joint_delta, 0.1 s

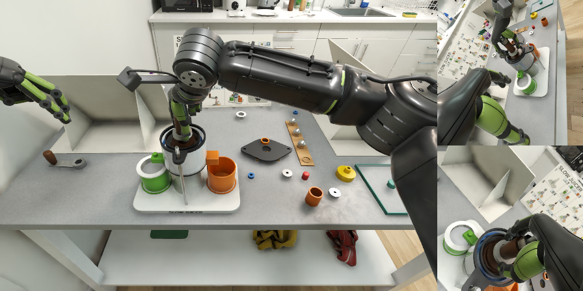R joints 99 10 -82 89 68 -79 61, 512 88 1029, -1 4 -100, 94 35 0, 39, tips 15 19 124, 24 72 126, 7 73 125, -10 42 58, -22 41 52. L joints 91 73 -49 103 114 -95 -16, 391 319 1127, 1 0 -100, -57 82 0, 96, tips 15 10 124, 24 -104 125, 6 -104 125, -10 -40 66, -22 -39 59. Torso joints 360. Base. Head 0 41. Camera 107 3 1336, 75 0 -66, 0 -100 0

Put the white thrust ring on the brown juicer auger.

R500500500500500500500498t500500500i500500500r500500500l500500500 Lt500500500i500500500r500500500l500500500 B500500500 E500500
